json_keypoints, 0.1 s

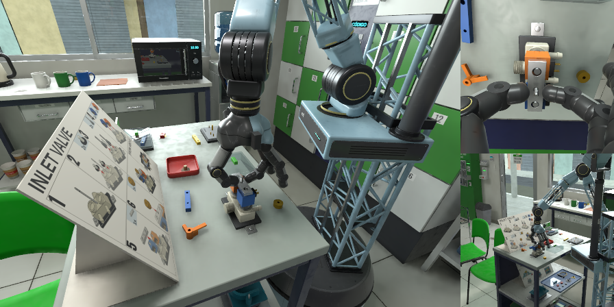R 425 396 95, -2 2 -100, -92 -38 1, 15, tips 0 -22 158, 30 95 176, 0 16 160, -30 95 176. Camera 445 834 427, 2 -86 -50, -100 -4 2
{"arm": {"points": [427.4, 394.6, 214.6, 441.0, 403.2, 94.4, 408.6, 389.7, 94.8], "thumb": [0.0, -22.0, 158.3], "index": [30.3, 95.4, 175.6], "middle": [0.0, 16.4, 160.3], "ring": [-30.3, 94.7, 176.2]}}

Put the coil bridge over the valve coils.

{"arm": {"points": [427.7, 394.7, 214.4, 443.6, 404.3, 94.2, 406.4, 388.9, 94.7], "thumb": [0.0, -25.7, 158.4], "index": [30.3, 96.4, 175.0], "middle": [0.0, 20.6, 160.3], "ring": [-30.3, 95.6, 175.7]}}
